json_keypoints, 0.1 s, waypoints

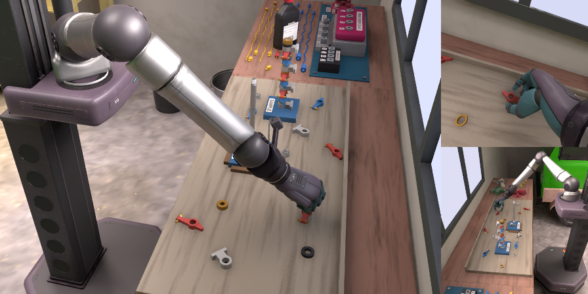R 644 -93 69, 4 37 -93, 100 -10 0, 22, tips 15 21 124, 15 73 125, 7 43 74, -10 40 66, -22 39 60. Base. Camera 661 -987 864, -20 78 -59, 97 24 0
{"arm": {"points": [639.9, -138.3, 180.1, 623.4, -91.3, 68.9, 665.2, -95.4, 68.9], "thumb": [14.8, 21.0, 124.3], "index": [15.3, 72.7, 125.5], "middle": [6.6, 43.2, 73.9], "ring": [-9.7, 40.4, 65.7], "little": [-21.6, 39.1, 59.5]}, "base": [0.0, 0.0, 0.000]}

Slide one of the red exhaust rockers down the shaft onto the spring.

{"arm": {"points": [647.3, -138.3, 169.2, 630.9, -90.8, 58.2, 673.4, -95.0, 58.3], "thumb": [14.9, 20.8, 124.3], "index": [14.4, 72.9, 124.9], "middle": [6.6, 43.1, 73.9], "ring": [-9.9, 39.4, 64.8], "little": [-21.3, 39.4, 59.0]}, "base": [0.0, 0.1, 0.000]}
